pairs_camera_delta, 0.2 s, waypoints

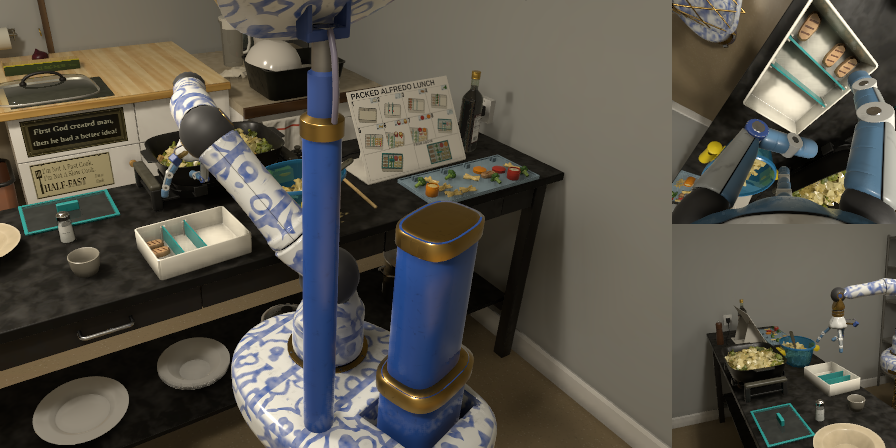R -331 -83 1472, -2 87 49, -67 -38 65, 127, tips 0 28 108, 71 41 147, -91 52 134. Base. Camera 1690, 2 -87 -50

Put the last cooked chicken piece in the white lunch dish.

position x=+0 y=+0 z=+0 rotation rx=-0.1 ry=+0.0 rz=-0.1 grip=-7 thumb thumb_x=+0 thumb_y=+0 thumb_z=+0 index index_x=-3 index_y=-2 index_z=+0 middle middle_x=+11 middle_y=-6 middle_z=+8 | base forward=+0 left=+0 turn_left=+0.0
